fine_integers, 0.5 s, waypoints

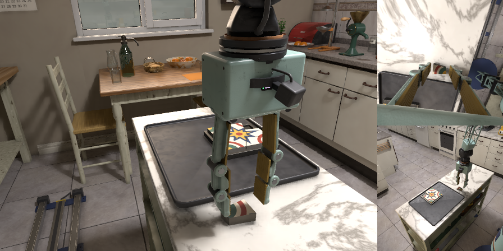R 630 -199 67, 0 1 -100, -100 -5 0, 65. Camera 435 -531 365, 27 88 -40, 95 -31 -4
62954,-19942,6653,-22699,21575,88,6467

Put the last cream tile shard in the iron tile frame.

63049,-19925,3769,-22781,21622,0,6466
